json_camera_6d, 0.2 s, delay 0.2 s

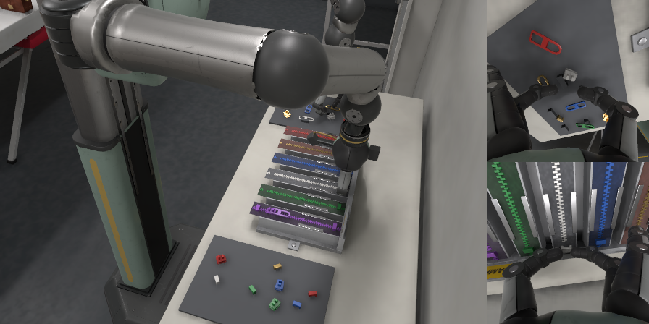R 233 50 982, 4 68 73, 32 -70 64, 10, tips 0 -16 129, 23 91 138, 0 11 131, -23 97 134. L 256 -156 1260, 2 72 69, -75 47 -46, 27, tips 0 23 128, 23 -100 131, 0 -21 131, -23 -102 129. Base. Camera 761, 0 -74 -67
{"right": {"position": [0.233, 0.050, 0.982], "rotation": [-0.947, -0.211, 0.243, 0.320, -0.702, 0.636], "gripper": 0.010, "thumb": [0.000, -0.016, 0.129], "index": [0.023, 0.091, 0.138], "middle": [0.000, 0.011, 0.131], "ring": [-0.023, 0.097, 0.134]}, "left": {"position": [0.256, -0.156, 1.260], "rotation": [0.659, 0.510, -0.552, -0.752, 0.470, -0.463], "gripper": 0.027, "thumb": [0.000, 0.023, 0.128], "index": [0.023, -0.100, 0.131], "middle": [0.000, -0.021, 0.131], "ring": [-0.023, -0.102, 0.129]}, "base": [0.000, 0.000, 0.000]}

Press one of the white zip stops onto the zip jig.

{"right": {"position": [0.233, 0.051, 0.981], "rotation": [-0.947, -0.211, 0.243, 0.320, -0.702, 0.636], "gripper": 0.000, "thumb": [0.000, -0.014, 0.128], "index": [0.023, 0.091, 0.138], "middle": [0.000, 0.008, 0.129], "ring": [-0.023, 0.097, 0.134]}, "left": {"position": [0.256, -0.155, 1.258], "rotation": [0.659, 0.510, -0.552, -0.752, 0.469, -0.463], "gripper": 0.027, "thumb": [0.000, 0.023, 0.129], "index": [0.023, -0.103, 0.129], "middle": [0.000, -0.021, 0.131], "ring": [-0.023, -0.102, 0.130]}, "base": [0.000, 0.000, 0.000]}
